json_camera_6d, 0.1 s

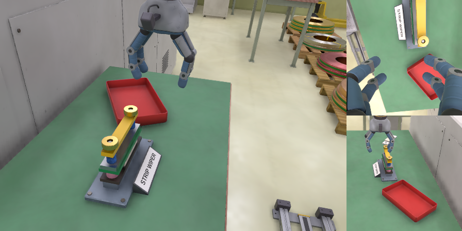R -26 -89 570, -7 84 54, -96 -21 20, 79, tips 18 -51 147, 18 44 147, -18 44 147, -18 -44 147. Base. Camera 433, 6 -84 -54
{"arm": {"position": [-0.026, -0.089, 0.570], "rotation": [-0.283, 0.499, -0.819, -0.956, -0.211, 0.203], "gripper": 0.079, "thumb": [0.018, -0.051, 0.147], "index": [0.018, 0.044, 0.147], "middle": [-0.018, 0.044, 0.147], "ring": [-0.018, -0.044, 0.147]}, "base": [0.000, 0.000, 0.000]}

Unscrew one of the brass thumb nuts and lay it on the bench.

{"arm": {"position": [-0.034, -0.087, 0.568], "rotation": [-0.694, 0.346, -0.632, -0.717, -0.418, 0.558], "gripper": 0.062, "thumb": [0.018, -0.042, 0.147], "index": [0.018, 0.032, 0.147], "middle": [-0.018, 0.032, 0.147], "ring": [-0.018, -0.032, 0.147]}, "base": [0.000, 0.000, 0.000]}
